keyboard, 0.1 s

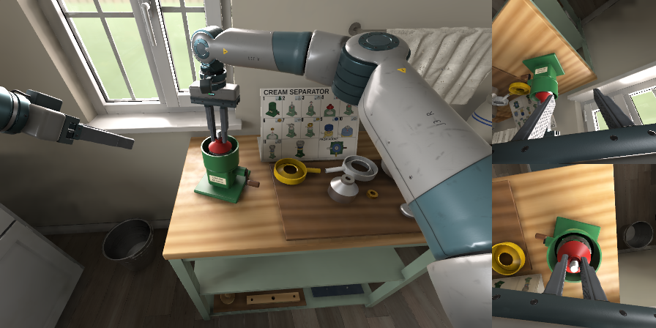R -84 366 537, 0 100 -1, -97 0 22, 26. L -312 272 394, 29 71 64, -91 0 41, 80. Base. Camera 578, 0 67 75, 100 0 0

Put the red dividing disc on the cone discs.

R> x26
